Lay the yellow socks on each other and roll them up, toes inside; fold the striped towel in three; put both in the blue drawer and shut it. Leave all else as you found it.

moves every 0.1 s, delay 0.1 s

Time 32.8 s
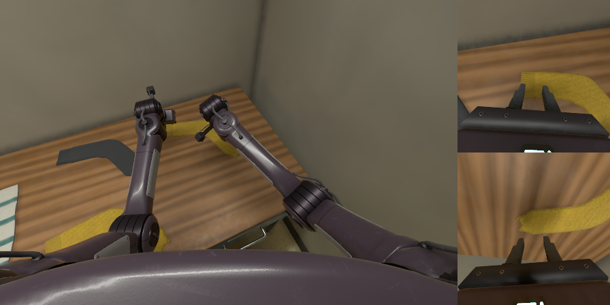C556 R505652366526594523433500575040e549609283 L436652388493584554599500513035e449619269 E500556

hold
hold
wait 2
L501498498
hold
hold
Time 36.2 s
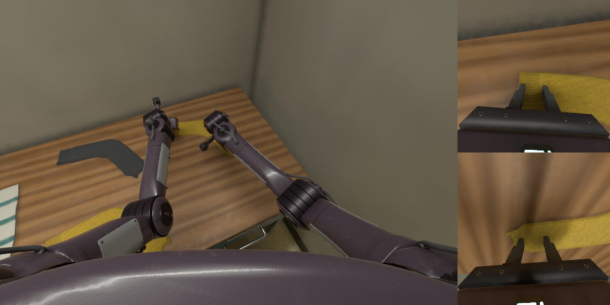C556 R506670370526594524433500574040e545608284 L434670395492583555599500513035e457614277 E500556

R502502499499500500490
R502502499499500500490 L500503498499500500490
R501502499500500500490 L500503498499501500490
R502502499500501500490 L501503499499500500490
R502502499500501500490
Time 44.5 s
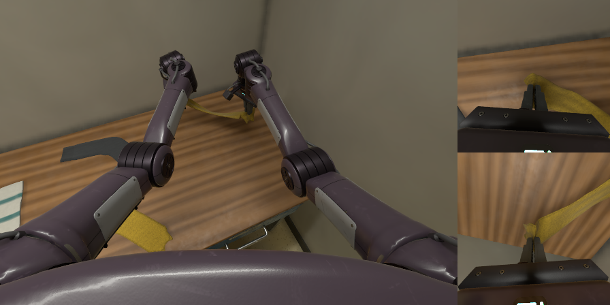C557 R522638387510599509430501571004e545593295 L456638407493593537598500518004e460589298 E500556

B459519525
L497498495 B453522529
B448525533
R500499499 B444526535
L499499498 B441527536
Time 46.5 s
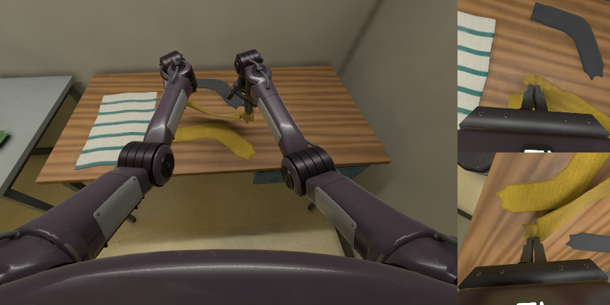C557 R522637388510599509430500571004e545593296 L456637407494593537598500518004e459589298 E500556

hold
hold
hold
hold
hold
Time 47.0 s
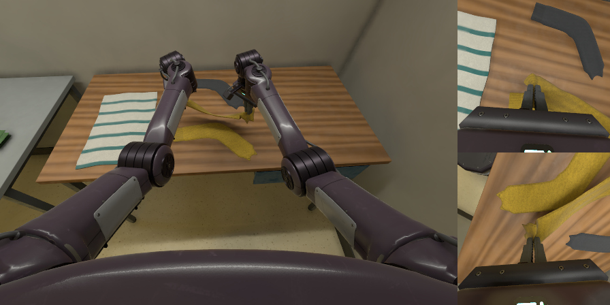C557 R523637388510599509430500571004e545593296 L456637407494593537598500518004e459589298 E500556

R500504496 L500503496
R499510494 L499510494
R498518493 L497518492e504501498
R497525491 L496524490
R496528488 L495528487
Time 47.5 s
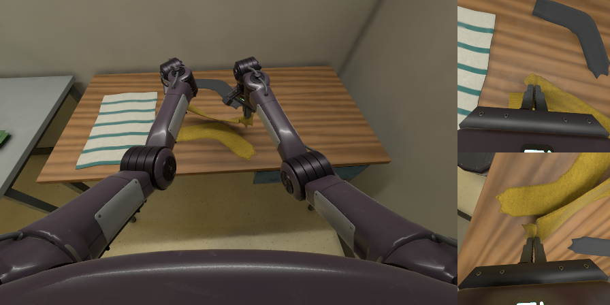C557 R522644386510599509430500571004e545595295 L455644406494592538598499518004e460591297 E500556

R496527485 L494526486501499501500
R496524482501499500500 L493523483
R497522480 L492521481
R498519479 L491519480
R498517479 L491517480
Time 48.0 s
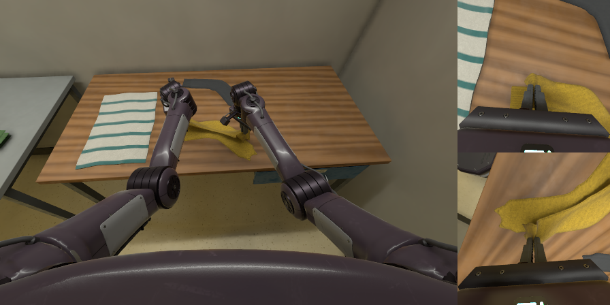C556 R519659376510599510429500571004e547606285 L451659396493592538598500519004e462603288 E500556

R498516480 L492515482
R497515482 L493514484
R498514485 L495514486
R499512489 L496512489
R500509492 L497509493
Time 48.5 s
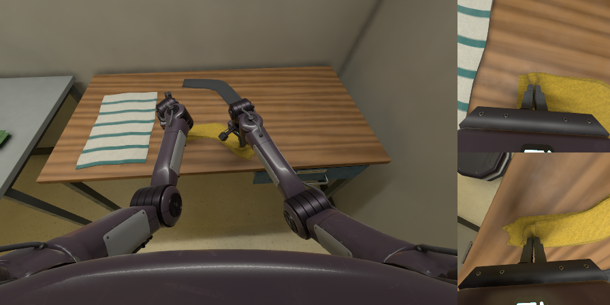C556 R518667368510599510429500571004e549612279 L447667389493592538598500519004e462609281 E500556

R500506495500500500540 L498505495500500500539
R500502497500501500540
R501500498500501500540 L500500498
R501499499500500500537
hold
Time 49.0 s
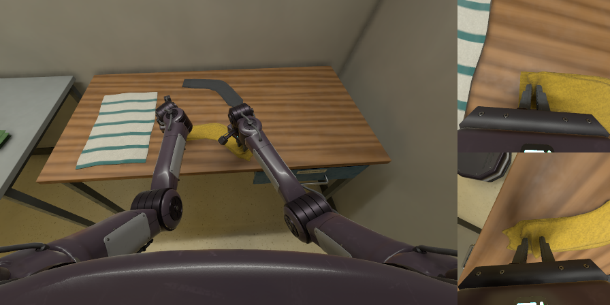C556 R518669367510599510430500571038e549613278 L447669388493592538598500519024e462610280 E500556

R500499499
hold
hold
R501499499500500500497
R501498499 L500495499e496500502
R500496499 L500490499
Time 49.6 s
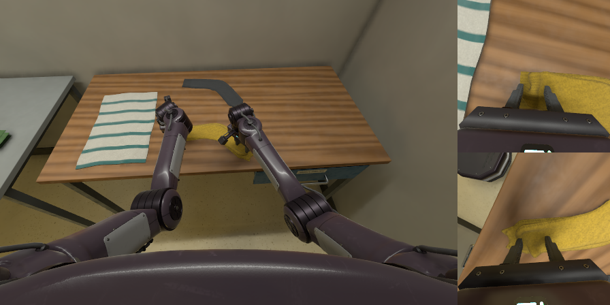C556 R518669367510599510430500571046e549613278 L447668388493592538598500519043e462610280 E500556

R500493498 L500483498
R500491499 L501477498
R501490499 L501474499
R501490499 L500475499
R501493499 L500481499
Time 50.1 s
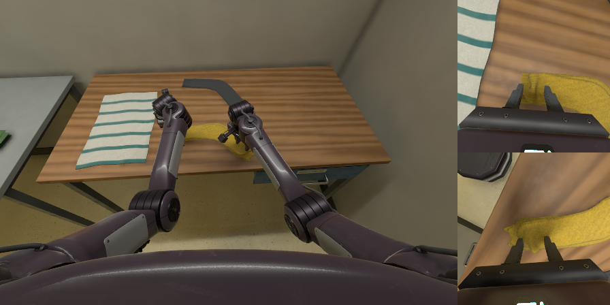C556 R518665367510599510430500571043e549613278 L447658388493592538598500519043e460610281 E500556

R500495499 L500488499
L500494499
hold
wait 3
L500499499
L500499500
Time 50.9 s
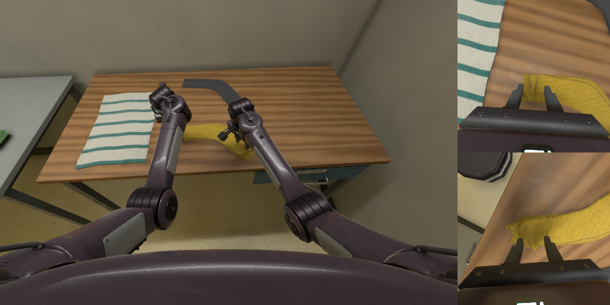C556 R518664367510599510430500571043e549613278 L447654388493592538598500519043e459609282 E500556

hold
L501498499
hold
hold
R501500498500500500509
R502501498500500501500
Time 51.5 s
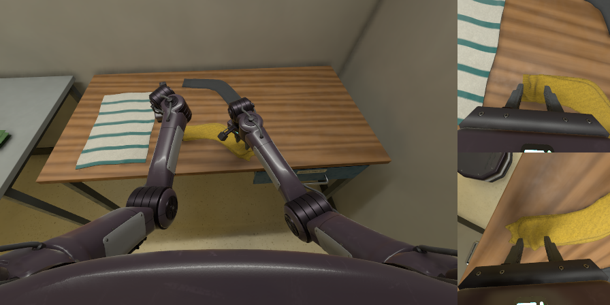C556 R518664367510599510430500571043e549613278 L447653388493592538598500519043e460609282 E500556

R504502497
R504503496
R504505495501500501500
R503508496
R502511497
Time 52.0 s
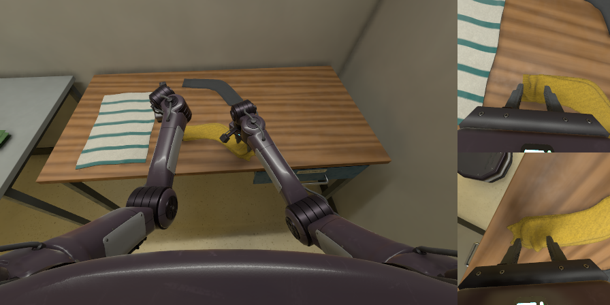C556 R520666365509599511430498571052e550615275 L447653388493592538598500519043e460609282 E500556

R501512498
R501511498
R500507499500499500460
R500504498500499500490
R500504498500500500490
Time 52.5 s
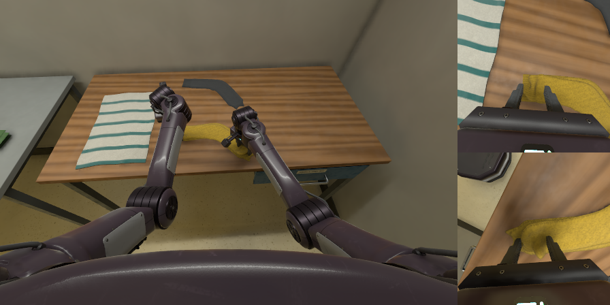C556 R520671366508599511429498571052e550615275 L447653388493592538598500519043e460609282 E500556

R501504498500500500490
R501504498499500500490
R501504498499500499490
R501504498500500499490
hold
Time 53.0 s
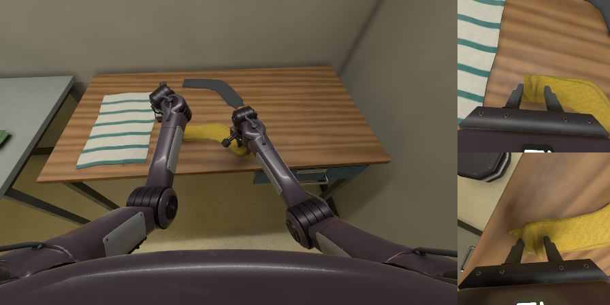C556 R520671366508599511429498571042e550615275 L447653389493592538598500519043e460609282 E500556

hold
R502504497499500500490
R502504497499500500490
R502504497499501499490
R502504497499501499490
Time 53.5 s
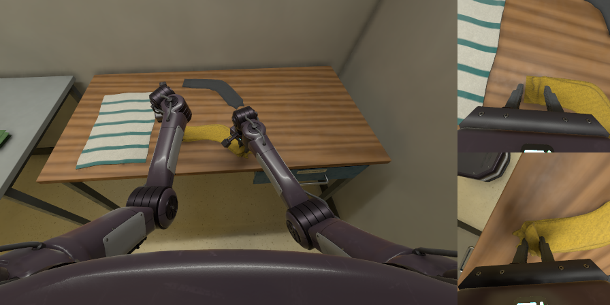C556 R520671366507599512429497571016e550615275 L447653388493592538598500519043e460609282 E500556

R502504497499500499493
R502504497499500499494
hold
L500498499500501500522
R502501497 L496493501502503500500
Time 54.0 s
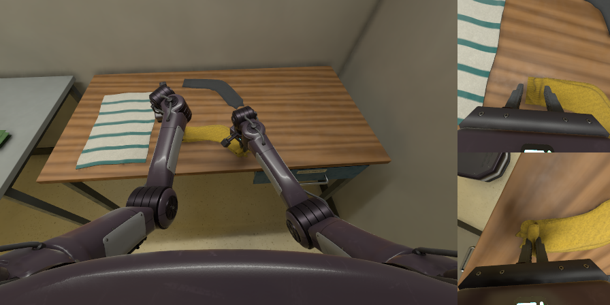C556 R520671366508599512430497571008e550615275 L447653388493592538598500518043e460609282 E500556

R502496497 L491486504504504501500
R501489498500500500500 L485475508508508501500
R498481500501501500500 L479465511511511501500
R494475502504502501500 L474460513513513502500e498499500
R491472505506504502500 L470459516515514503500e501496504
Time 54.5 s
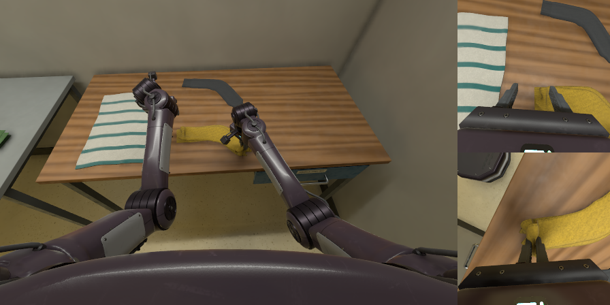C556 R518663366508599514431495572008e550615275 L437639394499585553600501501065e458610281 E500556

R488472507508506502500 L467461518517515504500
R486471509509507502500 L467465520519516505500
R485470510510507503500 L466470520520517506500
R485470511511507503500 L469476518520517506500
R484471510511507504500 L484483511517518503500
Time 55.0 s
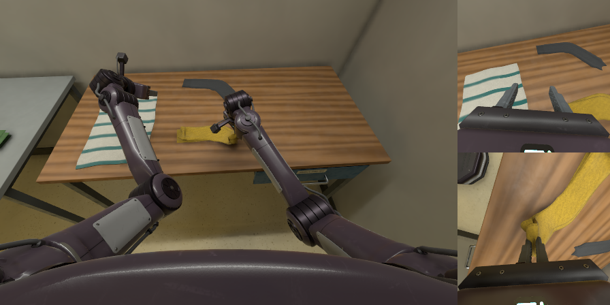C556 R510647371506595530441479578008e551614277 L418621405513562577595515473065e462603288 E500556

R484472510511507504500 L503489502512520499500
R484471511511508505500 L523493492506522495500
R484471511511508505500 L536496486501523492500
R483472511512507506500 L542498483500523491500
R482473511512507506500 L543498482501523490500
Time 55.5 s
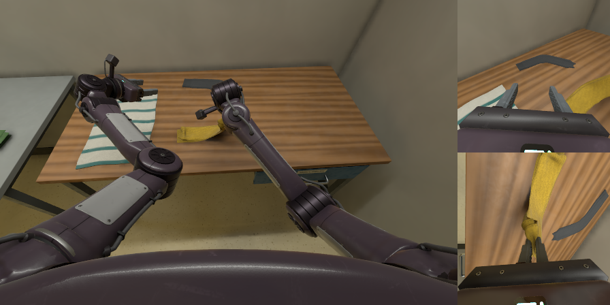C556 R501632378503587549455457579008e551610281 L431618401550550571578511438065e465591297 E500556

R481472512512508506500 L543498481503523488500
R480473513513508507500 L542498481505523487500
R480474513513507508500 L542498481507521486500
R480474512513507509500e495490510 L542498482509520485500
R480475512513507509500 L541497482510518484500
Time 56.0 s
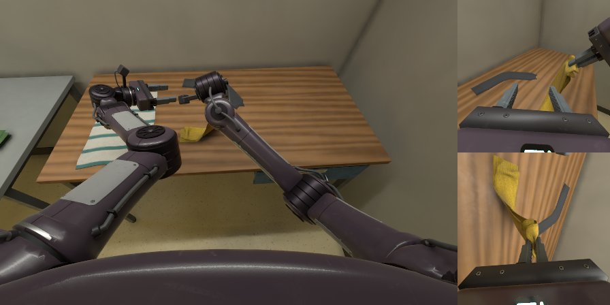C556 R489618385500573568474434571008e549605287 L454618392584525547548505412065e465580302 E500556

R482478511512506508500 L536497483510515485500
R486484508510505506500 L527498487507511489500
R492489505507503504500 L517498491505507493500
R497494501 L509498495502504496500
R500497499
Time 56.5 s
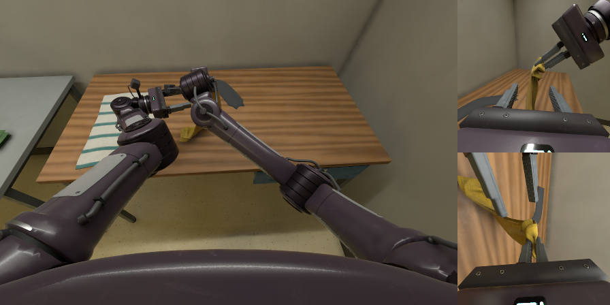C557 R483610390499562578486423562007e546601290 L467617387594503533532508406065e463578303 E500556

L501499498500500500500
hold
hold
L505499500e494504500
L510499501e497504499
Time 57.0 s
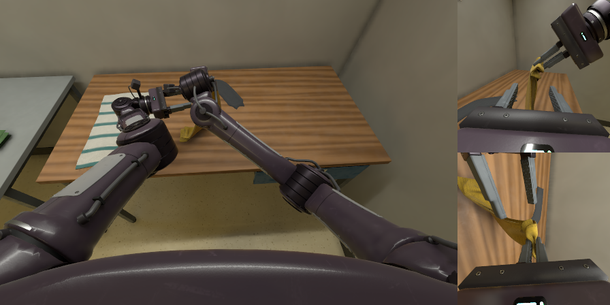C556 R482610390499562578486423562007e546601290 L467617387595503532532508406065e463579303 E500556

L516499503e502504498
L522499506e502506496
L526500507
L526500507
L526500506500499501500
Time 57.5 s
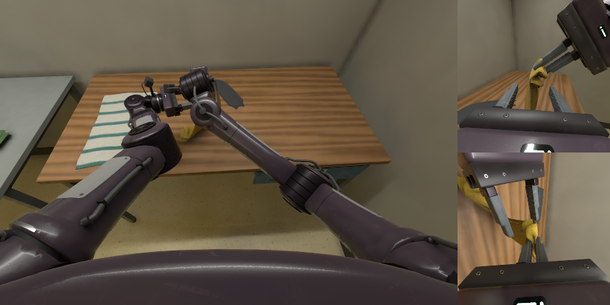C556 R482610390499562578486423562007e546601290 L479618391595503532532508406065e466580302 E500556

L524499505
L518499504
L511499502
L505499500
hold
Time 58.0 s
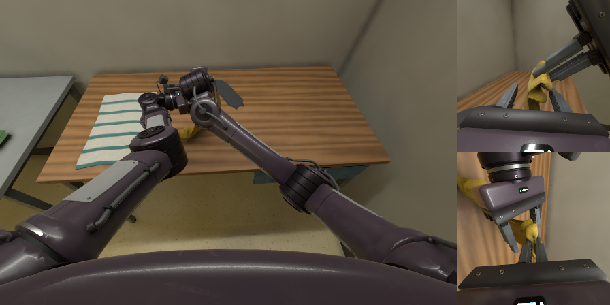C556 R482610390499562578486423562007e546601290 L487618393594504533533508406065e468581300 E500556

hold
L500499498500500500460
L501499498500500500460
L501499498500500500460
hold
L500498498501500500460
L500498498501500500460
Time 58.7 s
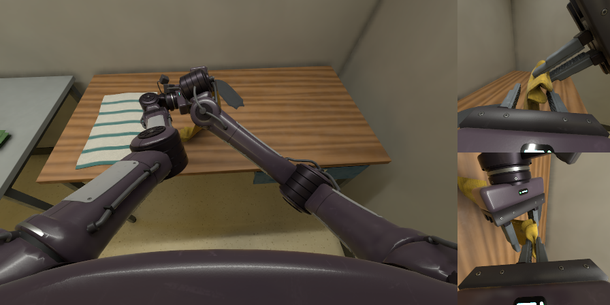C556 R482610390499562578486423562007e546601290 L487618393594504533533508406039e469581300 E500556

L500498498500500500468
hold
hold
hold
hold
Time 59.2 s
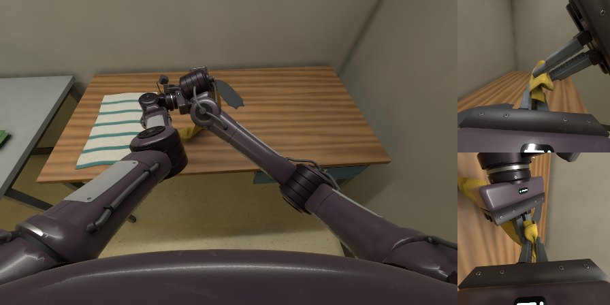C556 R482610390499562578486423562007e546601290 L487618393594504533533508406005e468581300 E500556

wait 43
L502498498
hold
hold
hold
hold
hold
R501499499500501500519
hold
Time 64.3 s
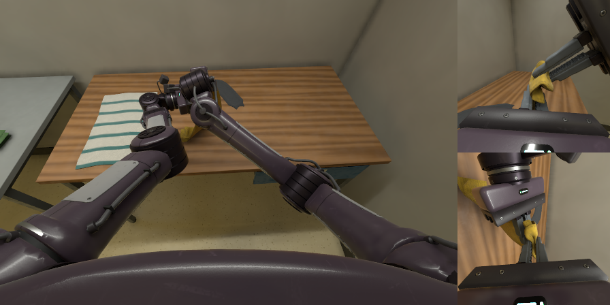C556 R483610390500563578486423562007e546601290 L487618393594504533533508406005e469581300 E500556

hold
hold
hold
hold
hold
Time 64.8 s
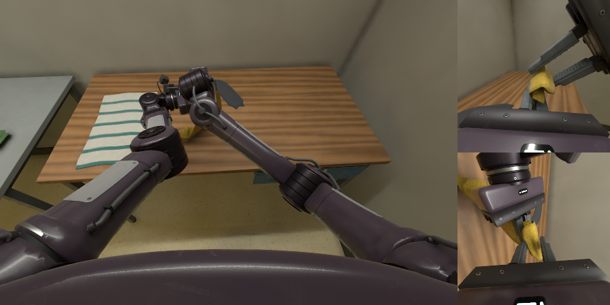C556 R482610390500563578487423562026e546601290 L487618393594504533533508406005e469581300 E500556

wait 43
R501498498
R501495495
R501490491
R501481485
R501474479 L501498498502500501500
R503474479500499500500 L500499499509499504500
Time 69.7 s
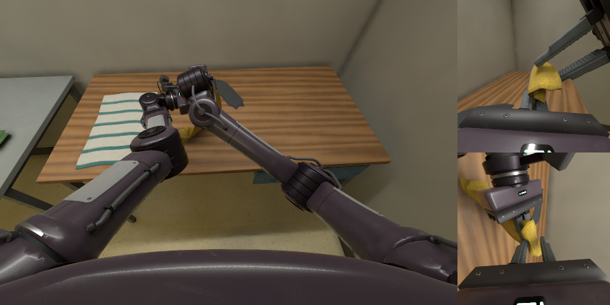C557 R482605385500562578487423562026e549600292 L487618393594504533533509406005e469581300 E500556

R504479482501499501539 L499500500518499507500
R507487488 L498500501529498512500
R508494493501499501500 L496501502539497517500
R509498496501498502500 L496501502545497520500e486514497
R509500496501499502500 L496501502547498521500e483516497
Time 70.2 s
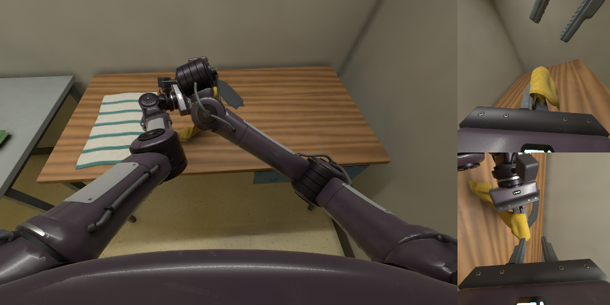C556 R485597379497561579487421560046e554601292 L485619395592506539527561426005e466585300 E500556

R509500497501499502500 L496501502547498522500
R509500497501498502500 L496501503546497523500
R510500497 L496501502546497524500
R510500497502499501500 L496501502545498525500
R509500496502499502500 L496501502545498526500
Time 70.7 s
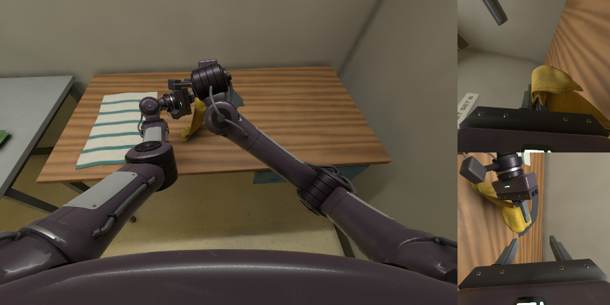C556 R490597378493560580488420559065e557604289 L483620397587507549495600495005e462591297 E500556

R509501496501499502500 L495501502545498526500
R508501496501498502500 L496501503544497527500
R508502495501498502500 L496501503543497528500
R508502495502498502500 L496500502542497530500e498508494
R507502495502498502500 L495501503542496530500e499508494
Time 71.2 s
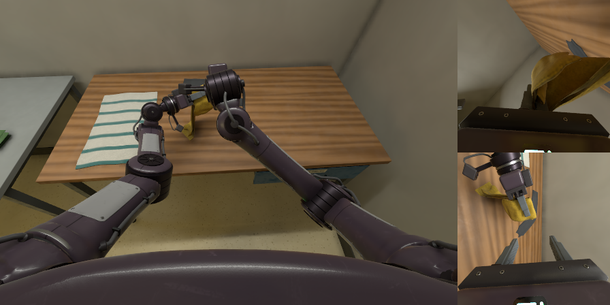C556 R494598376488558581489418557065e560609283 L481622400581505558450556566005e458597294 E500556

R506502494502498502500 L497501502542497531500e497508494
R507502494502498502500 L496501502541497532500
R507502494502498502500 L498501499540498531500
R507503494501499502500 L500501495538500531500
R506503494502499503500 L502499492537502532500
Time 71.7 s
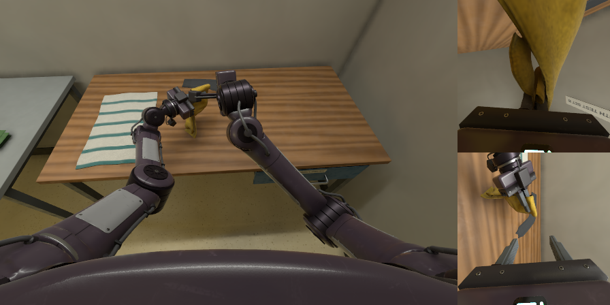C556 R498600373482554582490416553065e561616274 L479623401575503566443453568005e457603289 E500556

R505503493502498502500 L503499489535503532500e497507494
R504503492502498502500 L504500488535504532500e497506494
R502504492502498502500 L505499488535505532500e495506495
R501505492501499502500 L504500488535505531500
R500505492501499502500e500505488 L504500488535506531500
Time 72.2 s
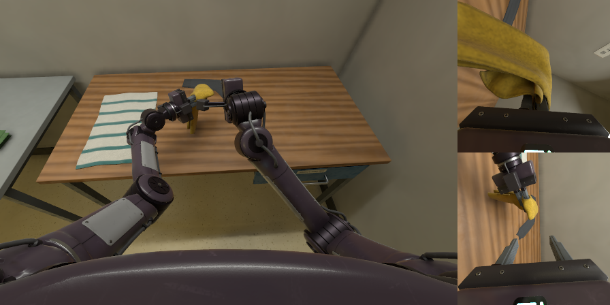C556 R500602371478551583492414550065e561620267 L480624397577506563488404524005e456607285 E500556

R500505492502498502500e501506487 L504500488535506530500
R501505492502498502500e499506485 L504500488536507530500
R501504492502498502500e497505485 L504499489536507529500e483507492
R500504492502498502500e497505485 L503499489535507528500e473509489
R499505491502499502500e498505487 L503501489533507526500e467509488
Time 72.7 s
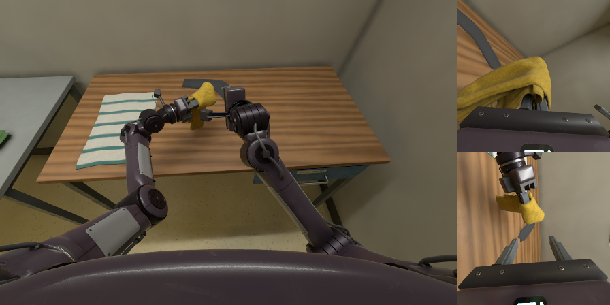C556 R500606366473547584493412547065e562624257 L482624391580510559545425452005e448613279 E500556

R499505491501499502500e498504488 L503500490531507524500e465506489
R498505492501499502500 L503500490529506522500e472503492
R498505493502499501500 L504499491527506520500e476500494
R498505493502499501500 L504499492526506519500e472498495
R498505492501499502500 L503499492526506519500e465494495
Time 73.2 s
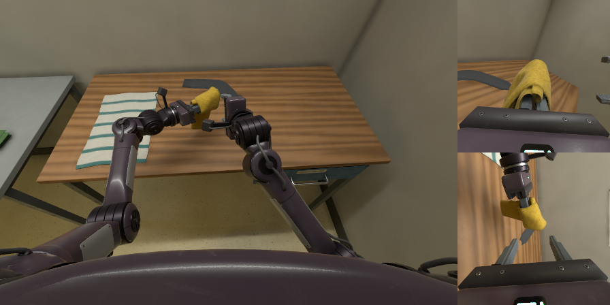C556 R499609363470544585495411545065e564625251 L484624386582513556557486419005e432615273 E500556

R497504492501498502500 L503499492526506519500e452486496
R497504492 L503499492527507519500e442475500
R497505492501499501500 L503500491526507518500e444466505
R498505493502499501500 L503501491525507517500e454461508
R499504494502499502500 L504500491524507517500e464459512
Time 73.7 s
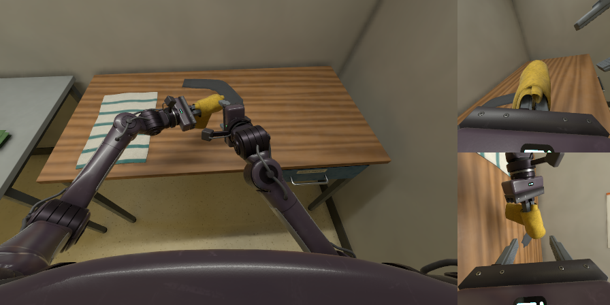C556 R497612359467542584496410543065e564626247 L486624383583516553543540419005e409606272 E500556

R499504493 L504501492522506515500e474459515
R498503493501499501500 L503501492521506514500e482459517
R498503494501499501500 L503501493520506514500e489461519
R499504494501499501500 L503501493520505513500e495461521
R499503495501499501500 L503501493518505511500e500464520
